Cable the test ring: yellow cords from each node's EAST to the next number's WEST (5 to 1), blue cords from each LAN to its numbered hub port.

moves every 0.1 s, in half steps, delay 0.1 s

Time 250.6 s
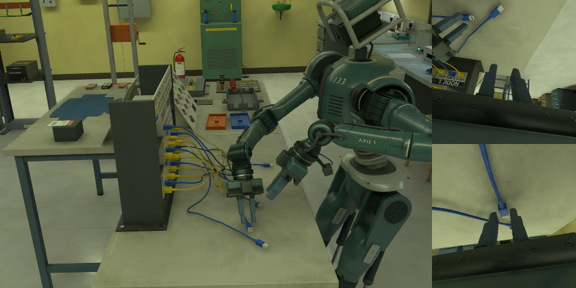C522 R521688550509584446599500517022e540641650 L532646516443582507488500401025e634605487

R500514496
R500508498
hold
hold
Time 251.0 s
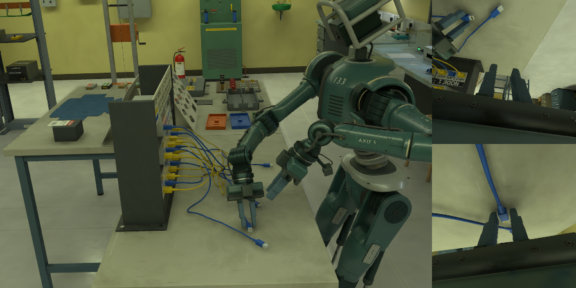C522 R521690549509584446599500517022e541641649 L532646516443582507488500401025e634605487

hold
R500500500500500500478
hold
hold
hold
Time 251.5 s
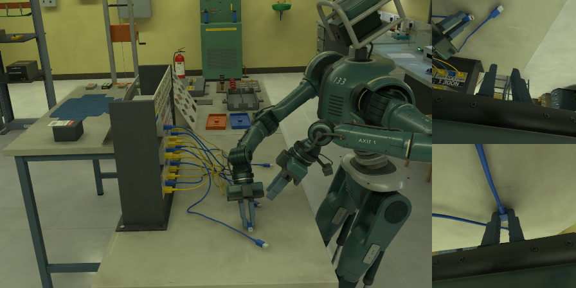C522 R521690549509584446599500517014e541642649 L532646516443582507488500401025e634605487

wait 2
R500494504
R497484510
R497466518
R496450528
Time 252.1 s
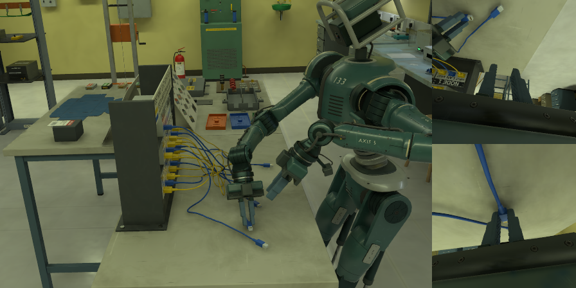C522 R520689550509584446599500517013e541641651 L532646516443582507488500401025e634605487

R495430540e470474544
R492414548500500498500
R492402553
R491394557
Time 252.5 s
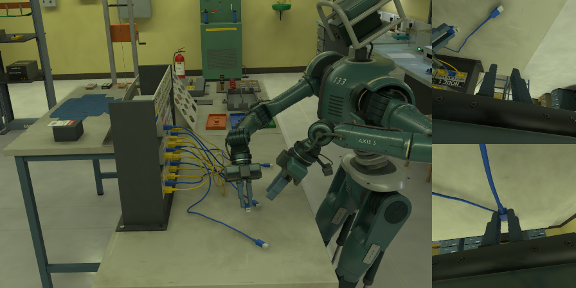C522 R519675558509584446599500517013e535637659 L532647516443582507488500401025e634605487

R491388555
R492388552500502500500
R486396545500510500500
R481410539500518498500
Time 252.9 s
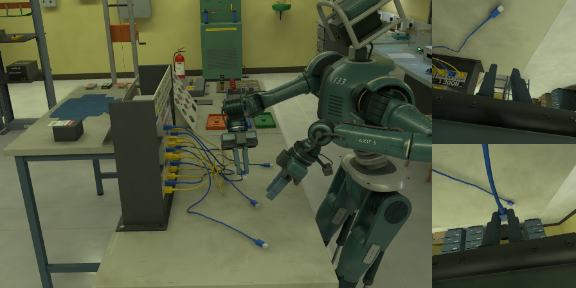C522 R517652570508584446599500516013e530628669 L532646516443582507488500401025e634605487

R469432536500532498500
R461452535502546500500
R453466538502558500500e493472532
R448474542500564500500
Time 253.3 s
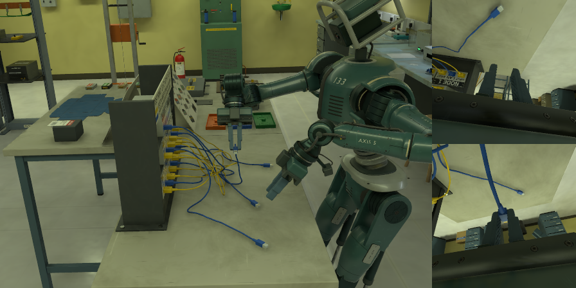C522 R511636578497584446600500493013e528621675 L532646516443582507488500401025e634605487

R448480546500564500500
R448480548502564500500
R448480548502566500500
R450478548500566500500
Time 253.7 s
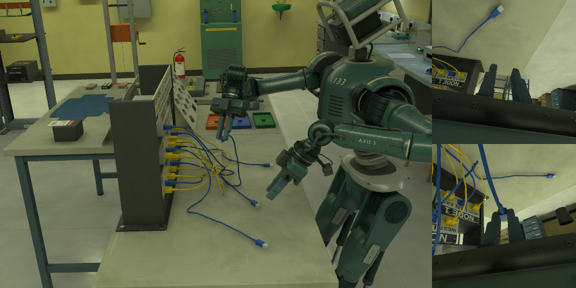C522 R501632586476584452589500454013e527616680 L532646516443582507488500401025e634606487

R452478548500564500500
R450478550500564500500
R452478550502566500500
R454480550502564500500
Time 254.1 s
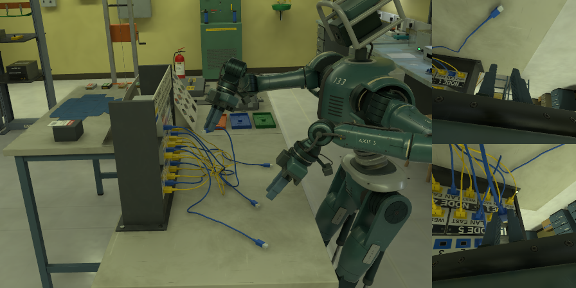C522 R489627597455584471553500415013e526612680 L532646516443582507488500401025e634606487

R452482546500558502500
R450486542500552500500
R447492532500538500500
R444500520500526500500
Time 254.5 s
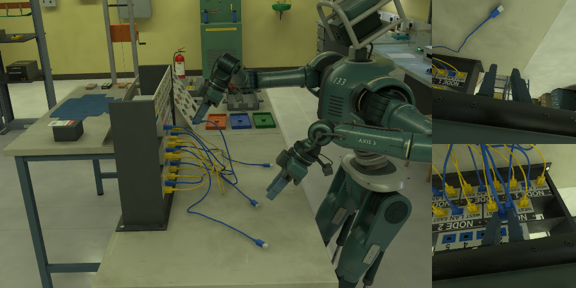C522 R478623607447585494512500401013e526608677 L532646516443582507488500401025e634606487

R443506511
R450508504e499488486
R464508501500500502500
R478504500
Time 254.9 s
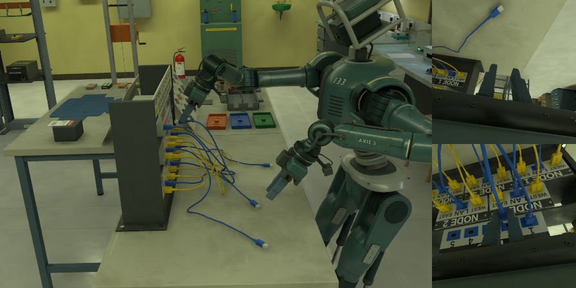C522 R467624610447585500500500400013e526605673 L532646516443582507488500401025e634605487

R490504499
hold
hold
hold
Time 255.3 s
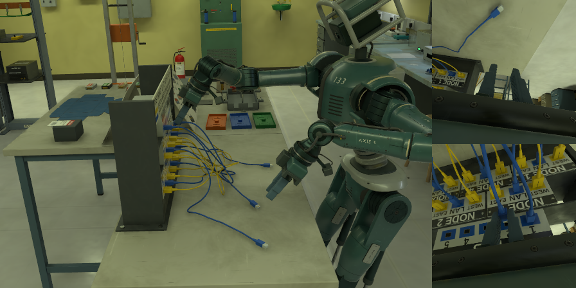C522 R464625610446584500500500400013e526605672 L532646516443582507488500401025e634605487

R494500502
R486500501
R486498499
R488498499
R488498501
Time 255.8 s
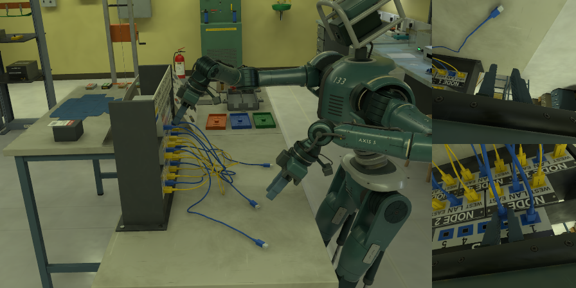C522 R462625610447585500500500400013e526604671 L532646516443582507488500401025e634605487

R488500501
R484500501
R480502500
R478502500
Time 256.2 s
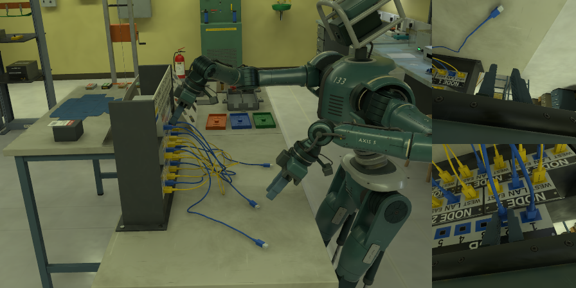C522 R459625610447585500500500400013e526604670 L532646516443582507488500401025e634605487

R478504500
R478504502
R480506502
R482506501
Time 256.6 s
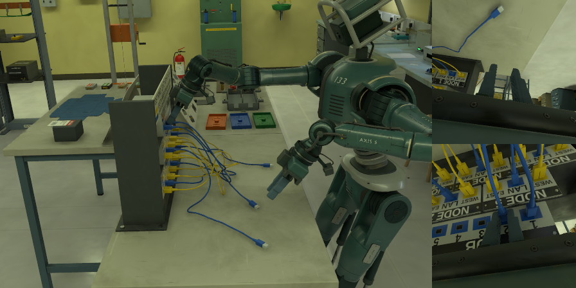C522 R457625610448585500500500400013e526603668 L532646516443582507488500401025e634605487

R484504501
R488502501
R494502502
hold
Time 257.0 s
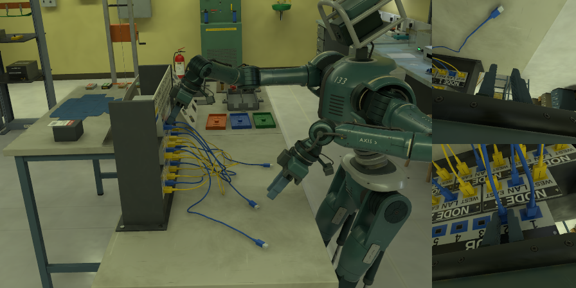C522 R457625610448585500500500400013e526603668 L532646516443582507488500401025e634605487

R494500502
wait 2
R498500500
R500498498500500502512
R502498498
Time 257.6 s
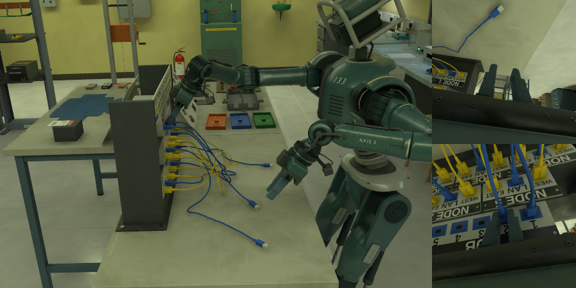C522 R457625610447585500500500400013e526603668 L532646516443582507488500401025e634605487

hold
hold
hold
R502496502
R508488501
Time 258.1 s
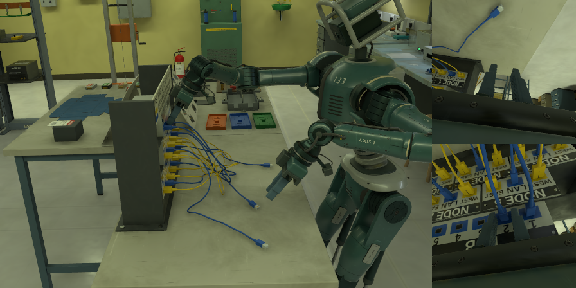C522 R457624609446584500500500400025e526603668 L532646516443582507488500401025e634605487

R524478500
R544474498
R569476496500494500500e499500532
R583484493500486500481e497506536
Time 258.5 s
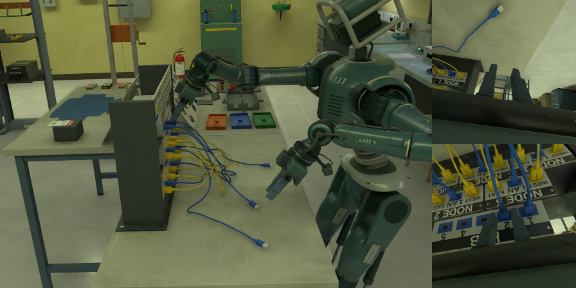C522 R462621609446584500500500400025e526602670 L532646516443582507488500401025e634605487

R585496487500472500500e501516542
R578510478500454498500
R567520471500436498500
R555526466500426498500
